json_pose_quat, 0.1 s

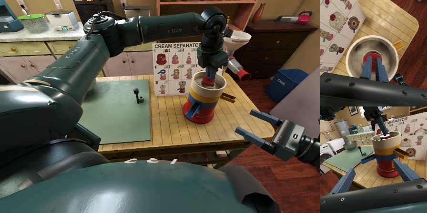R 443 -93 196, 31 93 -17, 95 -32 0, 99. L 578 77 237, 28 -20 -94, -58 -81 0, 11. Base. Head 31 48. Camera 97 40 526, 58 34 -74, 51 -86 0
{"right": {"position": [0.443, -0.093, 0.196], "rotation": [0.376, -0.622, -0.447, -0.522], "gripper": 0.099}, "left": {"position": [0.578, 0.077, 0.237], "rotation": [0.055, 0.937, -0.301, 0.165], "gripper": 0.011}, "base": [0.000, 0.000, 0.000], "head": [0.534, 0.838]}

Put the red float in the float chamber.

{"right": {"rotation": [0.376, -0.621, -0.448, -0.521]}, "left": {"position": [0.578, 0.077, 0.229], "gripper": 0.000}, "head": [0.533, 0.838]}
